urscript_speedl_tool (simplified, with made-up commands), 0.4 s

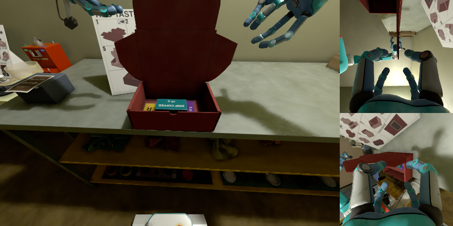R 224 47 356, -70 71 11, 38 50 -78, 60, tips 0 -37 123, 36 0 123, 0 36 123, -36 0 123. L -125 -20 366, 95 31 -2, -20 67 71, 51, tips 0 32 123, 32 0 124, 0 -32 124, -32 0 123. Base. Head 0 43. Camera 269, 0 68 73, 100 0 0

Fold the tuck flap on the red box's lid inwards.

right: speedl(in_tool([0.000, 0.000, 0.000, 0.00, 0.00, 0.00]), a=5)
right: rq_move(134)
right: set_thumb([0.000, 0.000, 0.000])
right: set_index([0.000, 0.000, 0.000])
right: set_middle([0.000, 0.000, 0.000])
right: set_ring([0.000, 0.000, 0.000])
left: speedl(in_tool([-0.012, 0.005, 0.108, 0.02, 0.02, -0.02]), a=5)
left: rq_move(205)
left: set_thumb([0.000, -0.016, 0.000])
left: set_index([-0.017, 0.000, 0.001])
left: set_middle([0.000, 0.015, 0.001])
left: set_ring([0.013, 0.000, 0.001])
set_base([0.000, 0.000, 0.000])
set_head([0.00, 0.00])
